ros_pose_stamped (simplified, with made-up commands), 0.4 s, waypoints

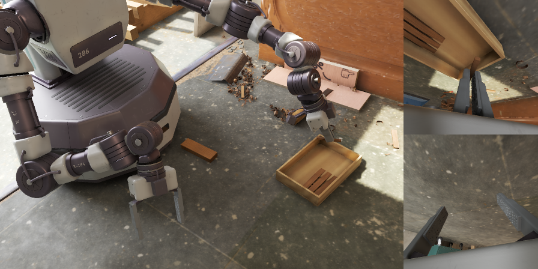R 505 -215 103, 34 -34 -88, 31 92 -24, 104. L 705 332 66, 40 16 -90, -37 93 0, 6. Camera 980 -510 862, -52 54 -66, 77 63 -10
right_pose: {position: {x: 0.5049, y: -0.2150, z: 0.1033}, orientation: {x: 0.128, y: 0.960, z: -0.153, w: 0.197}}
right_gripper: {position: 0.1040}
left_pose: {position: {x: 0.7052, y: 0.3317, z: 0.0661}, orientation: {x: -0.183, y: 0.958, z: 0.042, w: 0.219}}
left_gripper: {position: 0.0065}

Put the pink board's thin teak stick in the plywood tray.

right_pose: {position: {x: 0.5049, y: -0.2150, z: 0.1035}, orientation: {x: 0.128, y: 0.960, z: -0.153, w: 0.197}}
left_pose: {position: {x: 0.7095, y: 0.3261, z: 0.0628}, orientation: {x: -0.181, y: 0.957, z: 0.040, w: 0.223}}
left_gripper: {position: 0.0004}
